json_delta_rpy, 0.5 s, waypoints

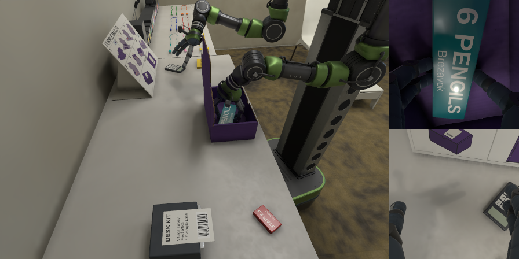R 524 -323 116, 61 -2 -79, -2 -100 2, 126, tips 0 -76 145, 12 74 147, -12 74 147. L 450 59 21, 0 0 -100, 82 -58 0, 49, tips 0 32 145, 12 -34 146, -12 -34 146. Base. Camera 778 649 571, -22 -70 -68, -94 34 -3

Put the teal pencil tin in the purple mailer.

{"right": {"position": {"x": -0.3, "y": -24.7, "z": -6.1}, "rotation": {"roll": 2.5, "pitch": 5.6, "yaw": -7.4}, "grip": 0.82, "thumb": {"thumb_x": 0.0, "thumb_y": 13.1, "thumb_z": 0.4}, "index": {"index_x": 0.0, "index_y": -12.5, "index_z": 0.4}, "middle": {"middle_x": 0.0, "middle_y": -11.3, "middle_z": -0.6}}, "left": {"position": {"x": 0.4, "y": 0.4, "z": 0.6}, "grip": 0.46, "thumb": {"thumb_x": 0.0, "thumb_y": 5.3, "thumb_z": 0.2}, "index": {"index_x": 0.0, "index_y": -4.9, "index_z": 0.2}, "middle": {"middle_x": 0.0, "middle_y": -4.9, "middle_z": 0.2}}}
